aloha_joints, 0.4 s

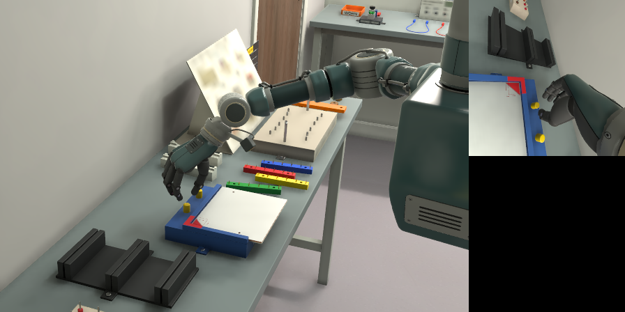R joints 76 46 -94 82 92 -36 -33, 631 -148 88, 16 -8 -98, 50 87 1, 25, tips 15 27 124, 21 67 126, 4 67 125, -13 68 122, -27 69 109. Torso joints 735. Base. Camera -92 982 815, 43 -80 -43, -87 -49 4
[1.320, 0.809, -1.642, 1.430, 1.612, -0.636, -0.573, 0.26, 0.015, 0.027, 0.124, 0.021, 0.067, 0.126, 0.004, 0.067, 0.125, -0.013, 0.068, 0.122, -0.027, 0.069, 0.109, 0.735, 0.000, 0.000, 0.000]

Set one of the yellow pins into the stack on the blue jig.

[1.301, 0.799, -1.642, 1.416, 1.609, -0.628, -0.590, 0.26, 0.015, 0.027, 0.124, 0.021, 0.067, 0.126, 0.004, 0.067, 0.125, -0.013, 0.068, 0.122, -0.028, 0.069, 0.109, 0.735, 0.000, 0.000, 0.000]
